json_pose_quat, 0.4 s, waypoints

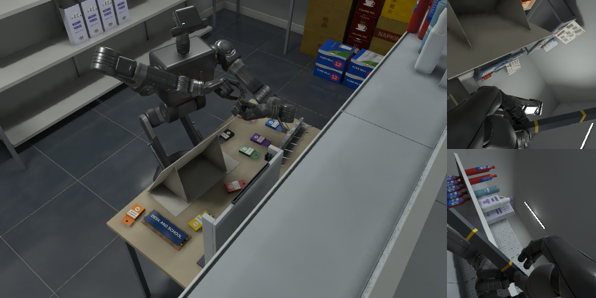R 457 -24 401, 79 36 -50, 13 70 71, 16, tips 17 47 121, 21 81 126, 4 76 126, -9 33 67, -19 34 61. L 499 -37 407, -29 -57 77, 47 61 63, 4, tips 13 -36 124, 20 -54 125, 10 -56 125, -10 -43 56, -22 -42 50. Base. Camera 1338 -761 1279, -56 42 -71, 61 80 0
{"right": {"position": [0.457, -0.024, 0.401], "rotation": [0.385, 0.223, 0.836, 0.320], "gripper": 0.016, "thumb": [0.017, 0.047, 0.121], "index": [0.021, 0.081, 0.126], "middle": [0.004, 0.076, 0.126], "ring": [-0.009, 0.033, 0.067], "little": [-0.019, 0.034, 0.061]}, "left": {"position": [0.499, -0.037, 0.407], "rotation": [0.896, 0.336, -0.056, -0.284], "gripper": 0.004, "thumb": [0.013, -0.036, 0.124], "index": [0.020, -0.054, 0.125], "middle": [0.010, -0.056, 0.125], "ring": [-0.010, -0.043, 0.056], "little": [-0.022, -0.042, 0.050]}, "base": [0.000, 0.000, 0.000]}

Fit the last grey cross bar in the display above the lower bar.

{"right": {"position": [0.468, -0.021, 0.388], "rotation": [0.384, 0.224, 0.836, 0.320], "index": [0.021, 0.080, 0.125], "ring": [-0.009, 0.032, 0.068], "little": [-0.019, 0.034, 0.060]}, "left": {"position": [0.499, -0.038, 0.407], "rotation": [0.895, 0.338, -0.059, -0.283], "gripper": 0.000, "thumb": [0.018, -0.068, 0.109], "index": [0.023, -0.045, 0.123], "middle": [0.005, -0.038, 0.115], "ring": [-0.011, -0.044, 0.055], "little": [-0.022, -0.042, 0.051]}, "base": [-0.001, 0.000, 0.000]}
